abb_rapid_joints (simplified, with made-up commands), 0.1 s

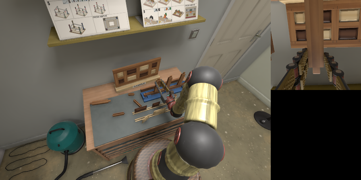R joints 43 8 67 99 139 85 4, 562 -251 225, 100 -5 0, 5 100 0, 35. Torso joints 260. Camera 45 161 945, 57 -22 -79, -36 -93 0
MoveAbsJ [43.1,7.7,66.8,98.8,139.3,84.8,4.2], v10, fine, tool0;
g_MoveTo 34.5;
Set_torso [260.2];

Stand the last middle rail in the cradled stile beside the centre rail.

MoveAbsJ [41.8,8.4,66.3,97.8,140.5,84.2,4.5], v80, fine, tool0;
g_MoveTo 0.0;
